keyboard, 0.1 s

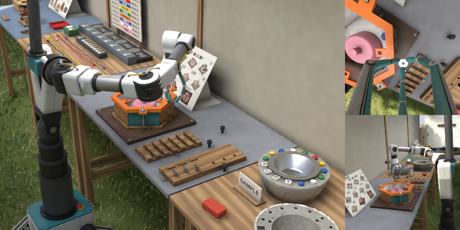R -8 987 2003, 0 100 0, 52 0 -86, 23, tips 0 -16 199, 16 9 199, -16 10 199. Base. Camera 1138, 0 47 88, 100 1 0

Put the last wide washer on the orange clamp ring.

> r5 w23 x15
